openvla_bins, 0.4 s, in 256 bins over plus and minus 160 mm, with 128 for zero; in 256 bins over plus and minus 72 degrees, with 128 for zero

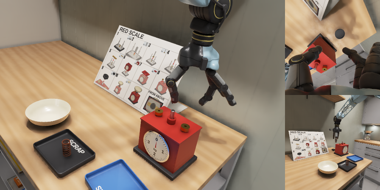R 148 9 722, -10 87 48, 100 7 7, 65, tips 0 -45 176, 30 122 160, 0 43 178, -30 125 157. Camera 514, 9 -87 -49

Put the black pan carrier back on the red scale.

143 174 166 129 130 128 110 128 128 128 128 127 129 128 128 128 128 128 128
